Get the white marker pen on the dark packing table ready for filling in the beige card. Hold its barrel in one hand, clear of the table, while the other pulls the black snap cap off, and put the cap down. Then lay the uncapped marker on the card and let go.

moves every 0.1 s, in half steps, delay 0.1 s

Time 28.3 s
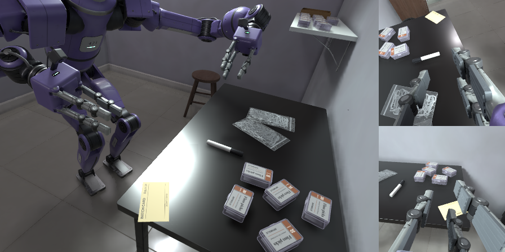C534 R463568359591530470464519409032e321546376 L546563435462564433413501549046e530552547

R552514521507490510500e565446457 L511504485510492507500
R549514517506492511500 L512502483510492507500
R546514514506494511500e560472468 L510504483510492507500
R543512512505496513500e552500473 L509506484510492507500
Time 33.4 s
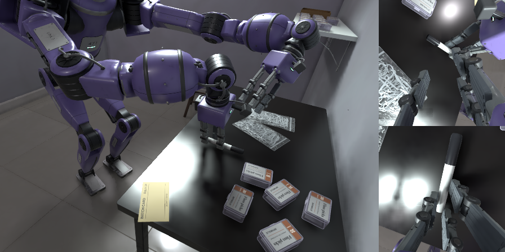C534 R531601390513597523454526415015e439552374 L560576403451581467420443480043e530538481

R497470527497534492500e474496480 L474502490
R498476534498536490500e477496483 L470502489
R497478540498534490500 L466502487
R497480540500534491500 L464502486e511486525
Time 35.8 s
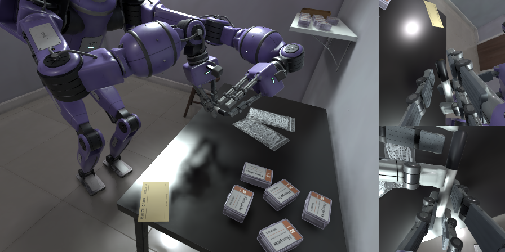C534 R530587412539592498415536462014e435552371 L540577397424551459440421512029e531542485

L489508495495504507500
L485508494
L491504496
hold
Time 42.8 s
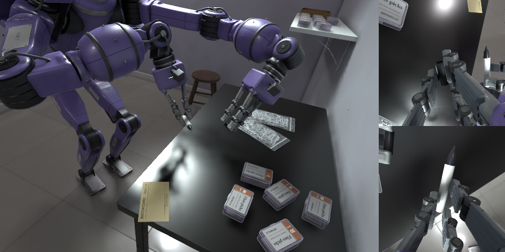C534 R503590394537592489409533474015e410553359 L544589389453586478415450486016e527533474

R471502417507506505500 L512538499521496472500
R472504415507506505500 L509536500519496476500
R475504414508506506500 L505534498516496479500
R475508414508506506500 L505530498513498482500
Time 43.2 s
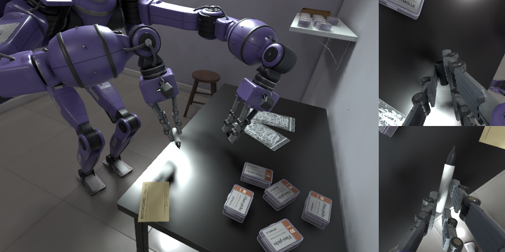C534 R497591376533594494407531480015e398550355 L546598389471595490407470478016e525532470

R478508416507506505500 L504528500509498489500
R480512417507508505500 L504530500504498495500
R483514420507508505500e482490496 L504528500501500498500
R484518427508506506500e487492499 L500522500500500500510
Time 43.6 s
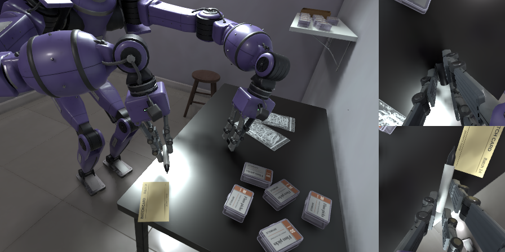C534 R493593359529596497405528486015e393549354 L547603389477597494406476476016e523533467

R487520435508506506500 L498510499500500500509
R489524445507506505500 L500502500
R493530457
R495530467500502500500 L502498501
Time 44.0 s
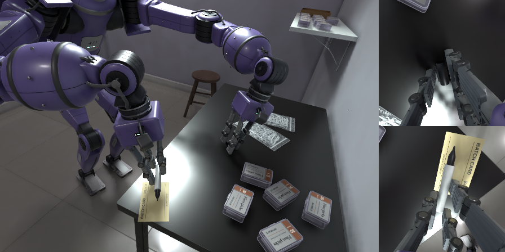C534 R490599345525597502404525492015e392549354 L546605389477597494406476476025e523535467

R497528477
R499526487
R498522495
R499516497
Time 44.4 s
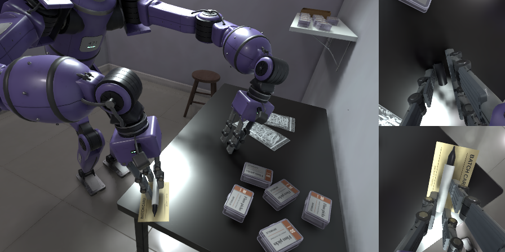C534 R490604341525597502404525492015e391551355 L547605389477597494406476476025e523535467

hold
hold
hold
R500502500502500501510
hold
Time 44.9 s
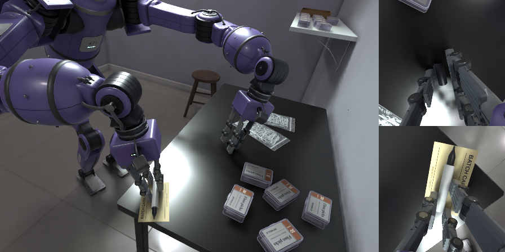C534 R490605341525597502404525492015e391552355 L547605389477597494406476476025e523535467

hold
hold
hold
hold
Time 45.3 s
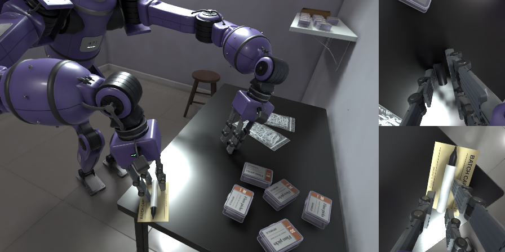C534 R490605341525597502404525492025e391552355 L547605389477597494406476476025e523535467

R500500500 L500498500
R497488501 L502488501
R493474501 L505474502
R484450502 L510456507497500501500
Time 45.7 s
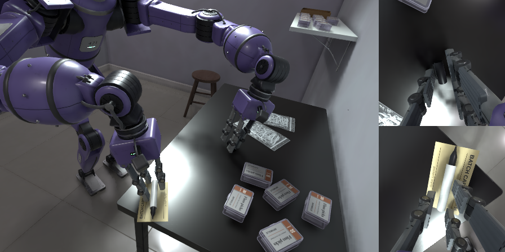C534 R489603341525597502403525492025e391551355 L547603389477597494406476476025e523534467

R476434505500500500535 L512442512495500502534
R468422508 L514430524487502505500e529462552
R462420512 L515428531479502508500
R468434512e474462495 L514440528481500509500
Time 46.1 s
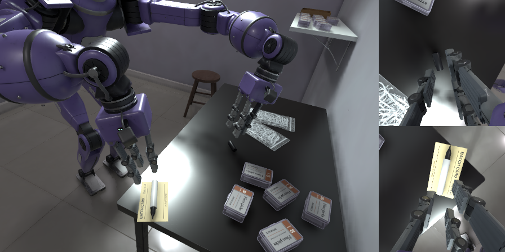C534 R483588342525597502404525492025e387545353 L550590393474596487406472478028e527528474

R481454509 L508458517486500507500
R490480502 L504480506
hold
R500500500
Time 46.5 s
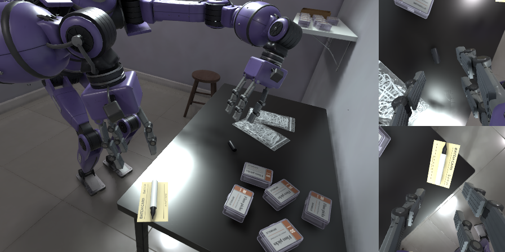C534 R479580344525597502404525492060e382539353 L551582396471593479408467481060e531524484

hold
hold
hold
hold
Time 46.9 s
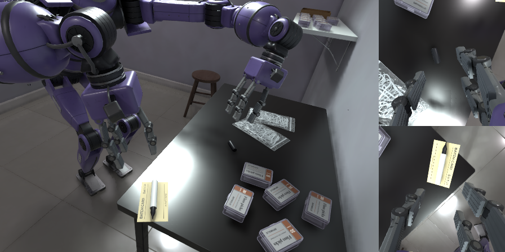C534 R479580344525597502404525492060e382539353 L551582396471593479408467481060e531524484

hold
L500500500
hold
hold
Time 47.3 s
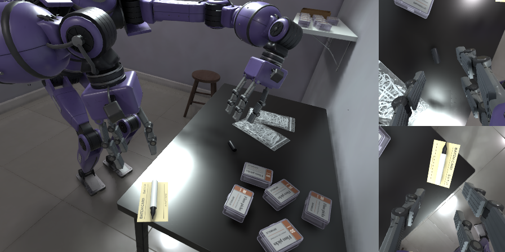C534 R479580344525597502404525492060e382539353 L551582396471593479408467481060e531524484

done
